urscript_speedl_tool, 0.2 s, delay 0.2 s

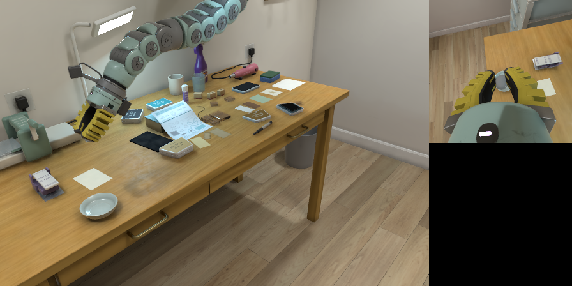R -296 319 655, -51 72 -48, -69 0 73, 17. Camera 534, -2 48 88, 100 4 0

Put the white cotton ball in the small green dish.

speedl(in_tool([0.079, -0.019, -0.026, 0.06, 0.11, -0.10]), a=5)
rq_move(213)
